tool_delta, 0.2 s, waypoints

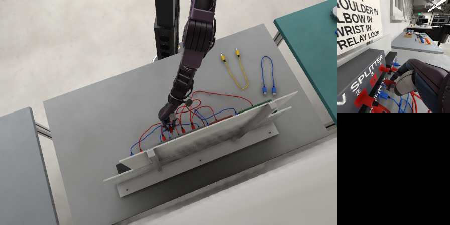R -12 1051 263, 21 77 -60, -94 0 -33, 3, tips 15 28 105, 13 49 106, 6 38 52, -8 36 47, -18 35 43. Base. Camera 2058, -2 95 30, 100 2 0

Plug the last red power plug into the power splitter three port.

R508497507504503495497t500511496i502488496r500500500l500500500 B500500500
